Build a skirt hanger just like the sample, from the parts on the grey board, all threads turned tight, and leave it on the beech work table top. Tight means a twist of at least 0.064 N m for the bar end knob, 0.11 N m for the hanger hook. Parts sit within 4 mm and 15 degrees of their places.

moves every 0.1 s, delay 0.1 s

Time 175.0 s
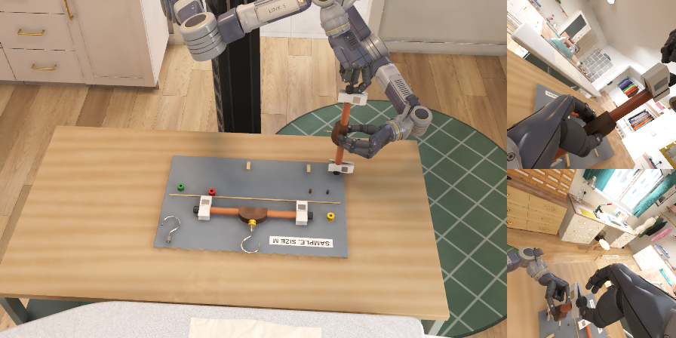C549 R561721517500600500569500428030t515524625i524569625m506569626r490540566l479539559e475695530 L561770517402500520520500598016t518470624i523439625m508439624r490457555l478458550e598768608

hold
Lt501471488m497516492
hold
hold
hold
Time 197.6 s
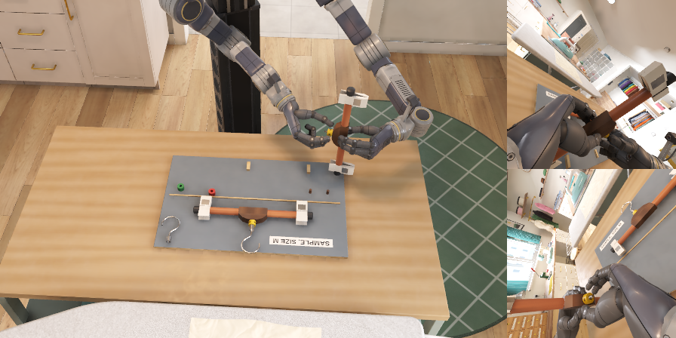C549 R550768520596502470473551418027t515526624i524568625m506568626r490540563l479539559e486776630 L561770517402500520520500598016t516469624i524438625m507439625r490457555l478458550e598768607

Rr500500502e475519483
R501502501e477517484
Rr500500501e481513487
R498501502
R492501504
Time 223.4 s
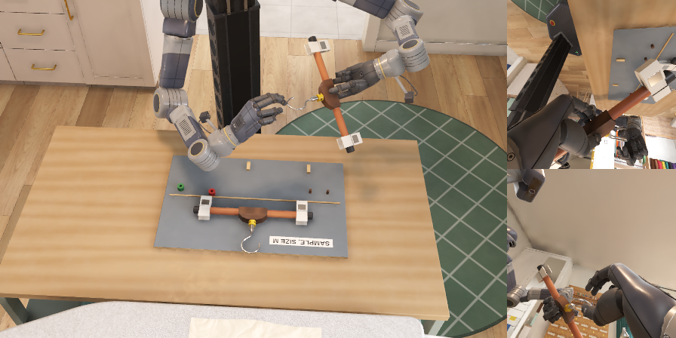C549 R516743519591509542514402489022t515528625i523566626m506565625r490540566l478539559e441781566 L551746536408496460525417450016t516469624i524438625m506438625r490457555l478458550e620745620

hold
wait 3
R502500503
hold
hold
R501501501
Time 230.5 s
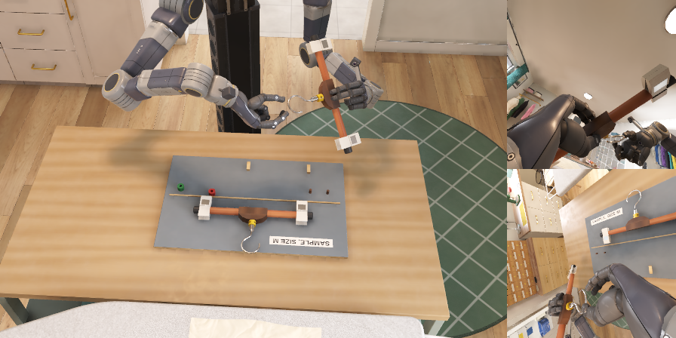C549 R517742517590509542520578441022t515529624i523566626m506566625r490540566l478539560e413756552 L552747534412487453457564564016t514470624i523439625m506439625r490457555l478458550e551790640

R502501502471498487500 L502501502535503517500
R503501502472498488500e503535540 L502501502535503517500
R502501502473497488500 L501501502535504517500
R501501502472497487500 L501501502535504517500
R502501502472498487500 L501501502535504517500
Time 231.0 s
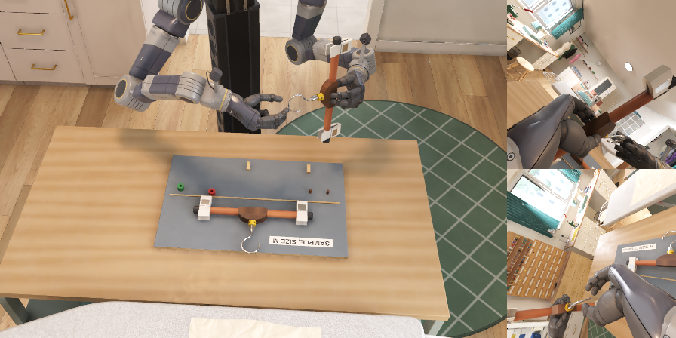C549 R517742518590509542538529412022t515529624i523566626m506566625r490540566l478539560e419774569 L552747534413492452452496588016t513470624i523439625m506439625r490457555l478458550e549790640

R502501502470497487500e519525533 L502502502537503517500
R501501502468497486500 L502502502540503518500
R501501502466497485500 L502501501542504520500
R502502503464496484500 L501500501544504521500
R501502503462496483500 L501500501546505522500t504472489e565467456
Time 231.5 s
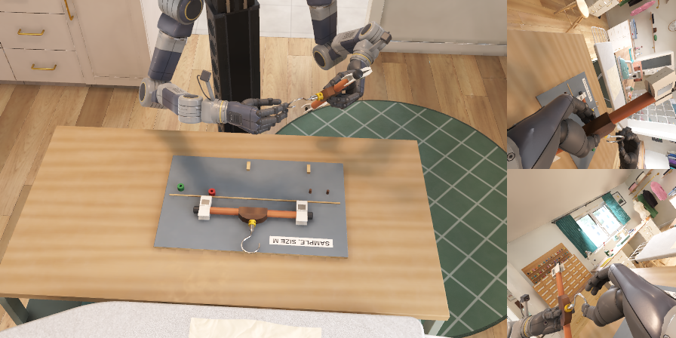C549 R517742518590509542542465417022t515529624i523566626m506566625r490540566l478539560e432784580 L552747535411497454471425559016t513470624i523439625m506438625r490457555l478458550e579785627

R501502503460496482500 L501499501548505523500
R501501503460497481500 L502499501549505522500
R500501502465497483500 L502499500542504519500
R502501502472498487500 L501499500533503516500
R511501507483499493500 L501499501519502510500
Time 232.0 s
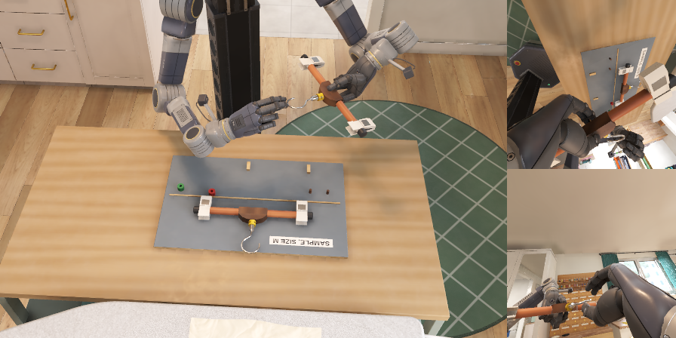C549 R516743519590508542525410464022t515529624i523566626m506566625r490540566l478539560e439783572 L552746535409499460509402482016t514470624i523439625m506438625r490457555l478458550e597770610

R520502511
R523503512501500501500e499500501 L502501502498500499500
R520502510505500503500 L501501502494499497500
R511501505512501506500 L501501501485498493500
R504501502521502510500 L501502501475498489500
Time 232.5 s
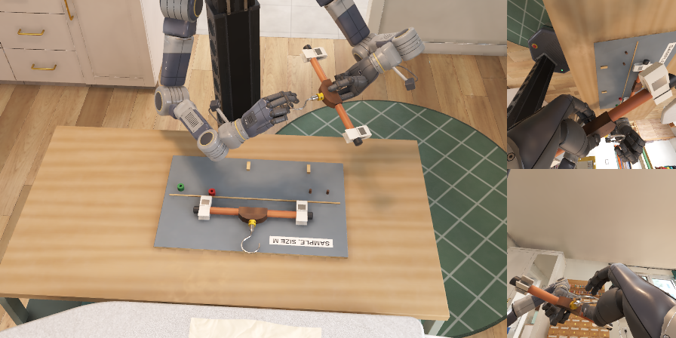C549 R525743523590509542524408468022t515529624i523566626m506566625r490540566l478539560e441784573 L552746535408499460511403477016t514470624i523439625m506439625r490457555l478458550e596771611

R502500501530503514500 L501503502464497484500
R502499501537504517500e487504522 L501503502455495479500
R502498501538504518500e478498513 L502502502453495478500
R502499500537504517500t500499501e470492501 L502502501456496479500
R502501499535503517500 L502503500458496480500
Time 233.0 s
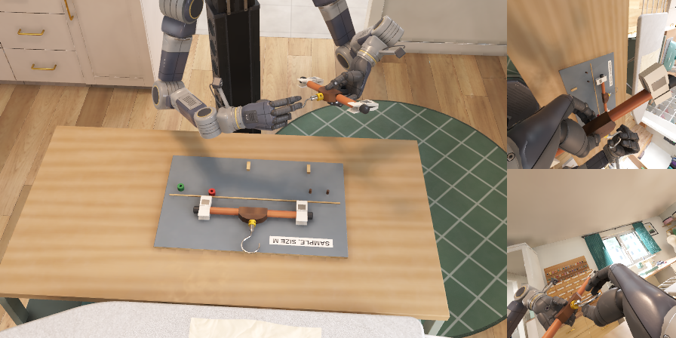C549 R526743523590509542541453422022t515529624i523566626m506566626r490540566l478539560e433784580 L551747535411498454477416550016t514470624i523439625m506439625r490457555l478458550e578785628

R502501499534503516500 L503503500460496481500t504472489m500517491
R503501499534503516500t501500500 L503503500461496482500
R504501499532503515500m500499500e470474477 L502503500463497482500
R504501500530503514500t501501499 L502503500466497483500t504472489m498515493
R503501500529503514500 L502503500466497484500
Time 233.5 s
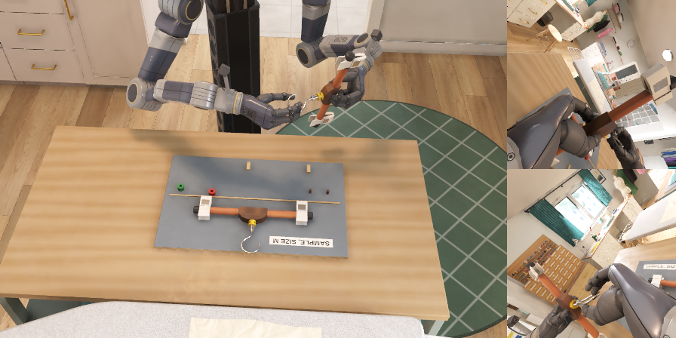C549 R526743522590509542540518410023t515528625i523566626m506566626r490540566l478539560e419771565 L552747534412493452454483587016t514470624i523439625m508439624r490457555l478458550e550790640

R503501500529503514500 L502503500466496484500
R503501500529503514500e485473480 L502503500466496484500
R502501500529503514500m500500499 L501503500466497484500
R502501500530504514500 L501502500465497484500
R502502501530504514500e494476486 L502501500463496483500
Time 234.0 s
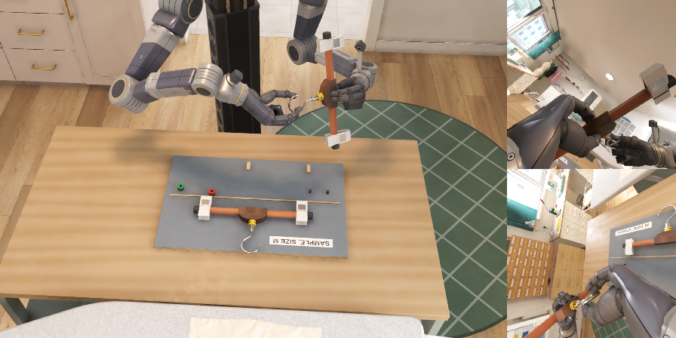C549 R526743522590509542524571433022t515529624i523566626m507565625r490540566l478539560e417754548 L552747534412488453454552572016t515470624i523439625m508439624r490457555l478458550e551790639

R502502501533503515500 L502500500459496481500
R502502501537503517500 L502499500454495479500
R502502500540504519500e505477485 L503498500451495478500
R502503500541504519500 L503497500450495478500
R501502501536503517500m499500501e505486492 L502497500454496480500
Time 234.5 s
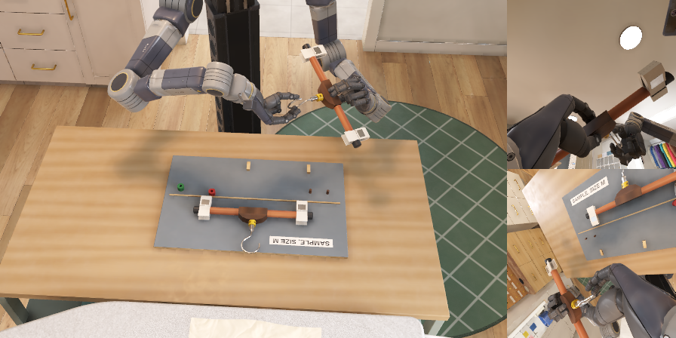C549 R526744521591509541493600495022t515528624i523566626m507565625r490540566l478539560e424739535 L552747533410485458483598502016t516470624i523439625m508440624r490457555l478458550e576785622

R501501502529502513500t500500501e501487495 L501497501462497484500
R501501503518502509500 L500498502476498490500
R501501502507501504500 L500499502490499496500
Rm501500500 L501500502
hold
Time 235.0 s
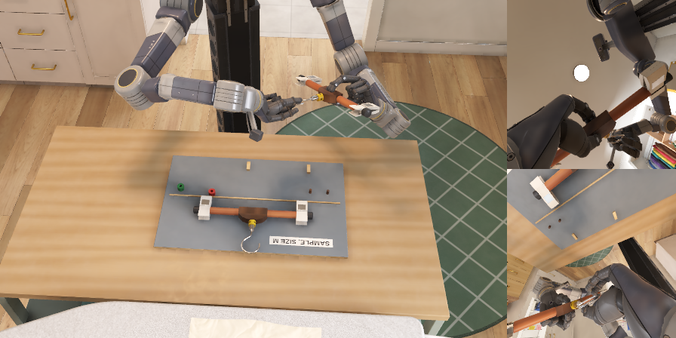C549 R526744521591509542476592532023t514528625i523566626m506565626r490540566l478539560e428734532 L552746534409484461503590456016t517470624i523439625m508440624r490457555l478458550e583780612

R501501501 L502501500500500500500
R501501501500500500500t501501499
L501500501
hold
hold
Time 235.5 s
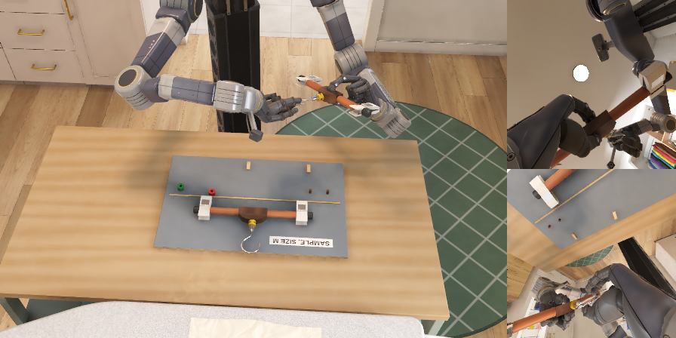C549 R526744521590509542476592532022t515528624i523566626m507565626r490540566l478539560e428735532 L552746533409485461503590456016t516470624i523439625m508440624r490457555l478458550e583780612

hold
R499501500494499497500 L502501500507502502500
R495500497486498494500 L502501500515503505500
R483498493478498490500 L501501501525504511500
R475497490472498487500e459515527 L501502501534504516500
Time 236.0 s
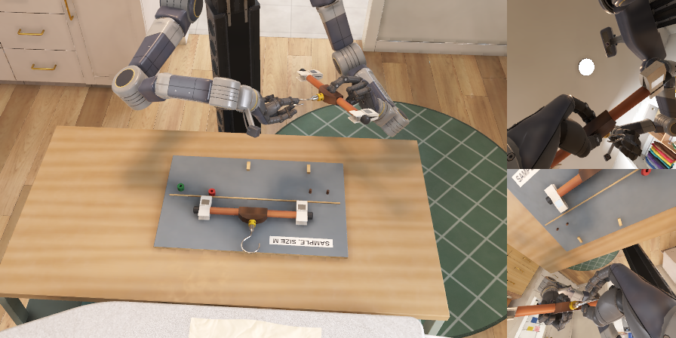C549 R522744519590509542485598513022t515528624i523566626m507565626r490540566l478539560e423737535 L553746533409486462494597477016t516470624i523439625m508440624r490457555l478458550e580783617

R481497493472497487500e464517527 L501502502534503516500
R494498498473497488500e474520525 L501502502532503515500
R502500501470497486500e479528529 L502503501537503517500
R503500501465497484500 L501503502543504520500
R502500502465497484500 L501502503542504521500
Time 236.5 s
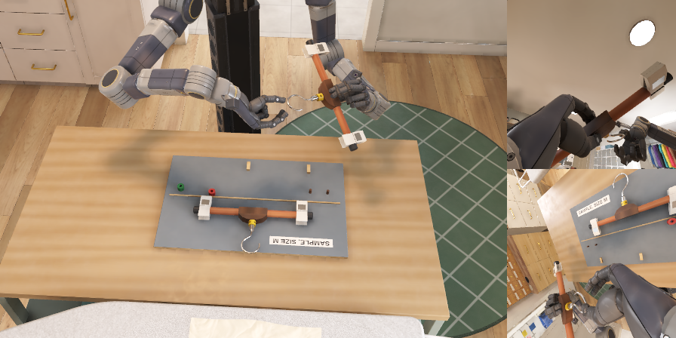C549 R517743517590508543513589456022t515528624i523566626m507565626r490540566l478539560e413748546 L552747533411486457465581546016t516470624i523439625m508440624r490457555l478458550e561789635

R501499503468498486500e489538539 L500501503539504519500
R501500502470498486500 L501501503538504518500
R502501501471498487500 L502501503536503517500
R502501502471498487500e504536541 L502501502535503517500t502471489i499511497m497515493
R502501503471497487500 L502501502535504517500
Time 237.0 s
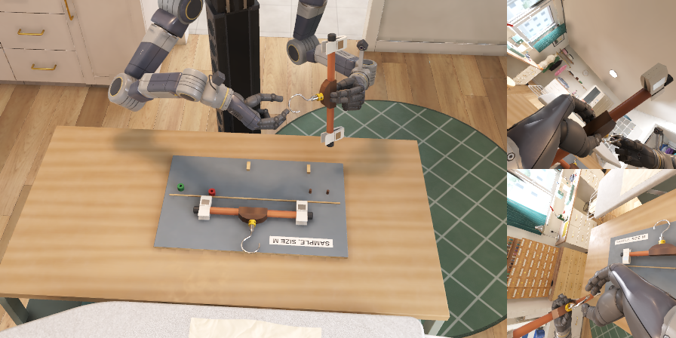C549 R517742518590508542535543417022t515528624i523566626m507565626r490540566l478539560e414766563 L552747534412488453452517586016t516470624i523439625m508440624r490457555l478458550e547790641

R502501502472497487500 L501501502535504517500
R502501502472498487500 L501502502536503517500
R501501502470498487500 L502502502538503518500
R501501502467497486500e530524529 L502501502540504519500
R502501503465496485500 L501500502542504520500
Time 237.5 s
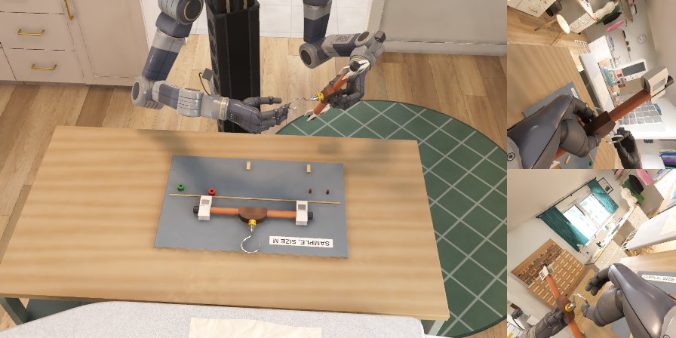C549 R517742518590508542543482411022t515528624i523566626m507565626r490540566l478539560e428782579 L552747535412493453464444574016t515470624i524438625m506439625r490457555l478458550e564789634

R502502503464496484500 L501501502545504521500e569478461
R501502503462497483500 L501500502547504522500
R500502502460497482500 L501499501549505523500
R500502502461496482500 L501498501547505522500e540465456
R501501502467497484500 L501498501539504518500e535466469
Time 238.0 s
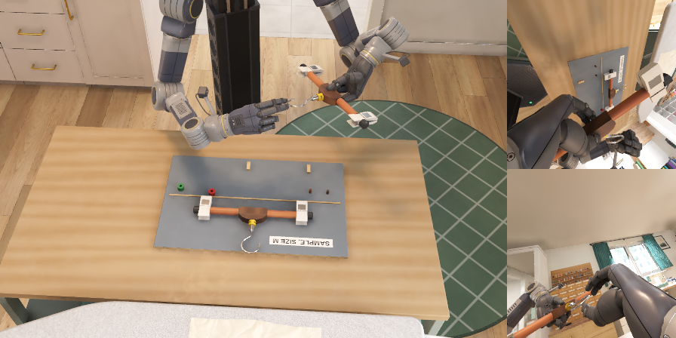C549 R516743519590509542531418452022t515528624i523566626m507565626r490540566l478539560e438784576 L552746535410498456502400501016t515470624i524438626m506439625r490457555l478458550e593775616

R504500504476498488500 L501499501529503513500i498513495e528471480
R514501509487499495500 L502500502515502507500
R522502512
R522503511502500501500 L501501501497500500500
R517502508507501503500 L501501500491499497500
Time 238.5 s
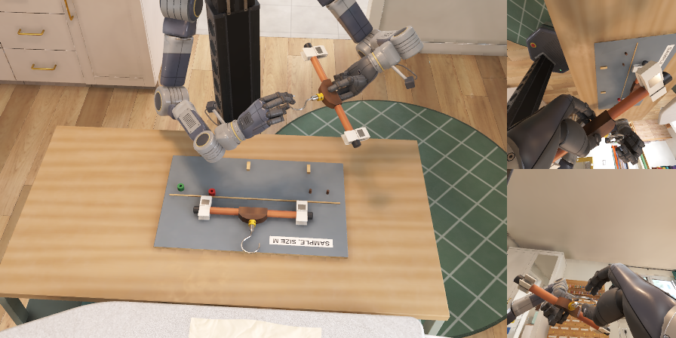C549 R523743522590508542522407471022t515528624i523566626m507565626r490540566l478539560e441784572 L552746535409499458513404476016t515470624i523438625m506439625r490457555l478458550e600769613

R510501505515502507500 L501502501482498492500
R504500502523502511500e490504519 L501502502472497487500e490511510
R501500501532503515500e487504521 L501502501461496482500
R501499500537504518500 L502503501454495479500e462530522
R502499500538504518500 L503503501454495479500
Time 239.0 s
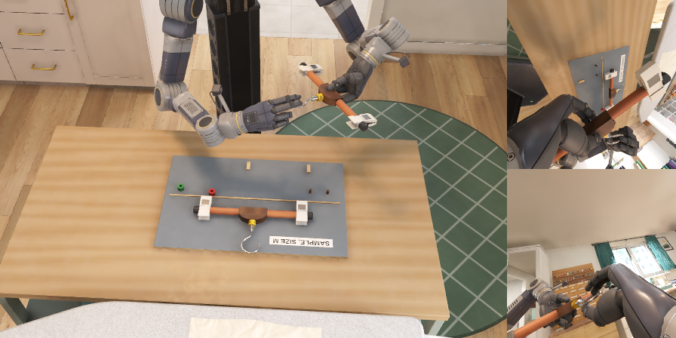C549 R526743523590509542538438431022t515528624i523566626m507565626r490540566l478539560e438786581 L551747535411496454486407535016t515470624i523438625m506439625r490457555l478458550e589780626

R502500499537503517500 L503503500457496479500
R502501499534503516500 L503503500460496480500
R503501499533503516500 L503503500461496481500
R503501499532503515500 L502503500463497482500
R503501499531503515500e474480477 L502503500464497483500
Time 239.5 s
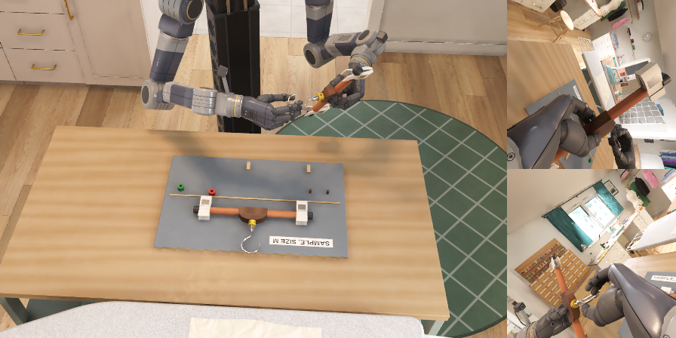C549 R526743522590508542542503409022t515528624i523566626m507565626r490540566l478539560e428781574 L552747534412491452457467584016t515470624i523438625m506439625r490457555l478458550e556790638

R503501499530503515500m499500499 L502503500465497483500
R503501500530503514500 L502503500465496483500
R503501500530503514500t500500501 L502503500465496484500
R503501500529503514500e485473476 L502502500465497484500
R502501500530503514500 L501501500464497483500
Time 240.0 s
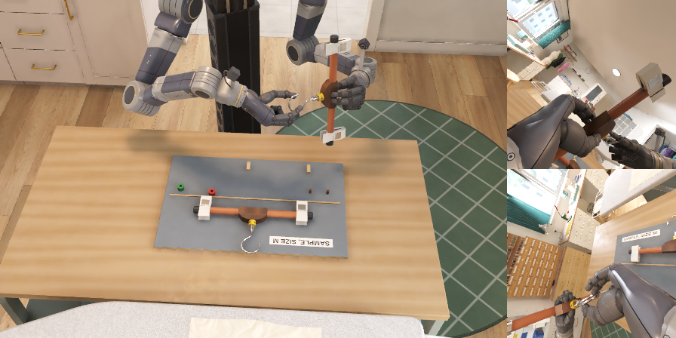C549 R526743522590509542529560426022t515528625i523566626m506566625r490540566l478539560e421766555 L552747534412487455453540579016t515470624i523438625m506439625r490457555l478458550e549790640

R502502500531503515500 L501501500463496483500
R502502500532503515500 L502501500461496482500
R502502501535503516500t500500499m500500501e497474482 L502499500457496480500
R502502501537504518500 L502498500454495479500
R502502501539504519500m501499501 L502497500451495479500
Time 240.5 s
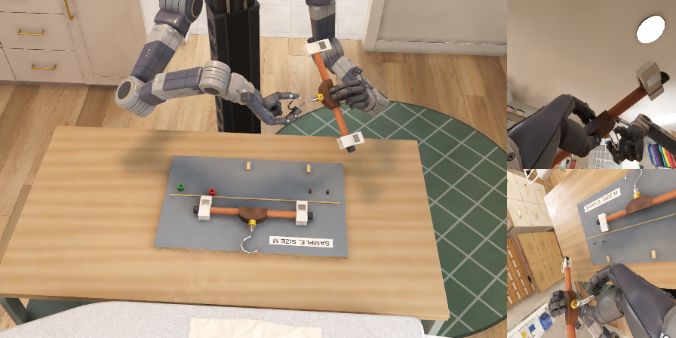C549 R526744521590509542501598478022t515528624i523566626m506566625r490540566l478539560e425749540 L552747533410486459476595521016t516470624i523439625m506440625r490457555l478458550e572787630

R501502501539504518500e503478487 L502497501451495479500
R501502501533503515500t501500500 L502497501458496481500
R501501502525502512500t501501500 L501497502468497485500
R501501503514501507500 L501498502482499492500
R501501502 L501500502494500498500
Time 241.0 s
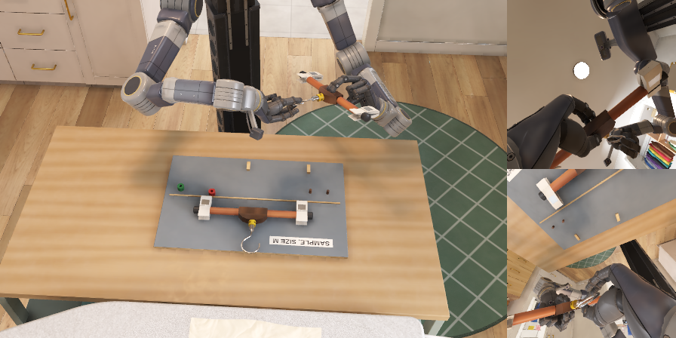C549 R526744521590509542476592531022t515528624i523566626m507565626r490540566l478539560e432741533 L553746533408487463505589456016t516470624i523439625m506440625r490457555l478458550e585778611

R501501502500500500500m499501500 L501501501499500500500
R501501501t501501500 Lt500472489m500514493
hold
L501500501
Rm500500499 L501500501
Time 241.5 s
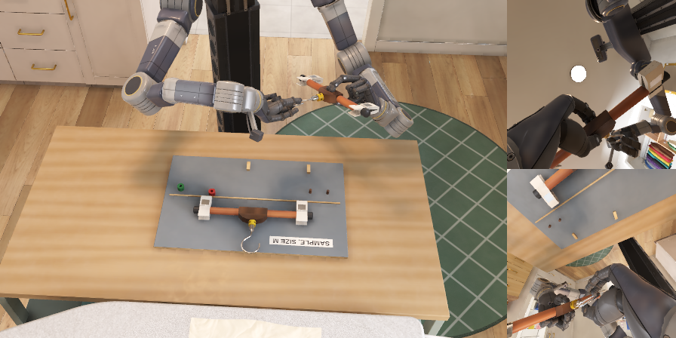C549 R526744521590509542477592532022t515528624i523566626m506565626r490540566l478539560e432741533 L553746533408487463505589455016t516470624i523439625m507440624r490457555l478458550e585778611

hold
hold
Rt501500500
hold
hold
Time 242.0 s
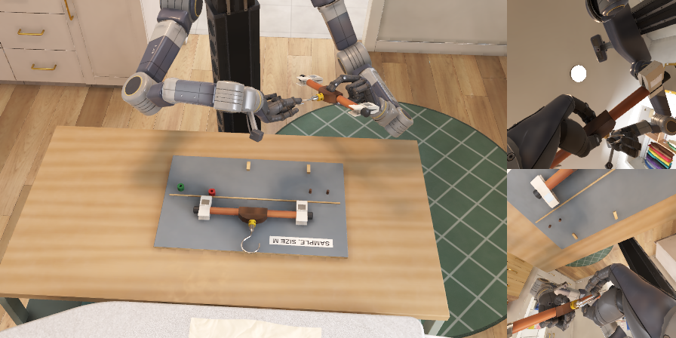C549 R526744521590509542477592531022t515528624i523566626m506565625r490540566l478539560e432741533 L553746533408487463505589455016t516470624i523439625m507440624r490457555l478458550e585778611

hold
hold
hold
R499500500494499497500 L501501501506501504500
R495499498486499494500t501501500e476505512 L501501501515501508500
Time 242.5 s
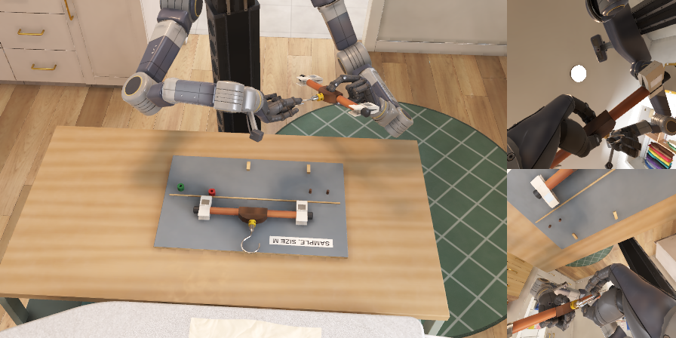C549 R526744521590508542478593528022t515528624i523566626m506565625r490540566l478539560e431741533 L553746533408486463503591458016t516470624i523439625m508440625r490457555l478458550e584779612

R483498493478499490500e465509519 L501501501525502512500
R474497489472497487500e461515525 L500502501533503515500e470519526
R481497493472497487500t499500500e467519526 L501502501534503516500
R494498498473498488500 L502502502532503516500
R502500501470498487500 L502503502537504518500
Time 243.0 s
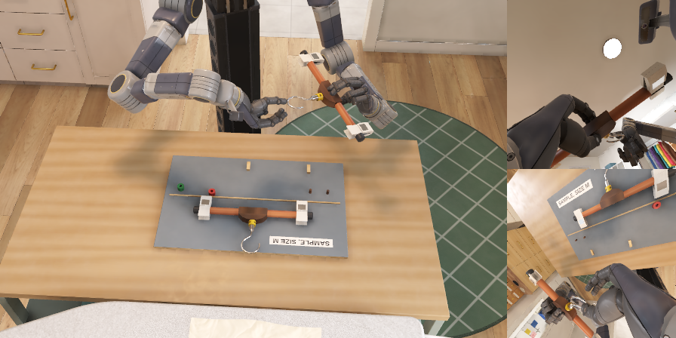C549 R517743517590508542500598480021t515529624i523566626m506565625r490540566l478539560e419747542 L552746533410485459477596514016t515471624i523439625m508440625r490457555l478458550e571788627

R503500502465497485500 L502503502543505520500
R501499502465497484500t500499500e486536539 L501502503542504520500
R500499502468497485500 L500501503539503519500
R501500502469497486500 L500501503537504518500i498511496
R502501502471498487500 L501501502536504518500
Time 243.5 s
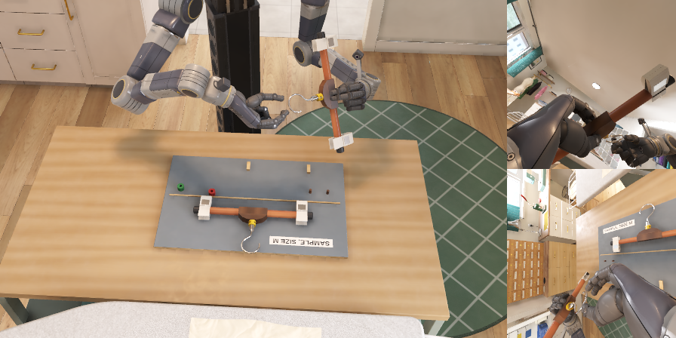C549 R517742518590508542528563428022t515528624i523566626m506565625r490540566l478539560e417765557 L552747534412487455454547576016t515471624i523439625m508440625r490457555l478458550e549790640

R503501501472498487500 L502501502536503517500
R502501502471497487500e509529540 L502501503535504517500t503471489
R501501503471497487500 L501501503535504517500
R501501502472498488500 L501501502536503517500
R502501502471498487500 L502501502537503517500
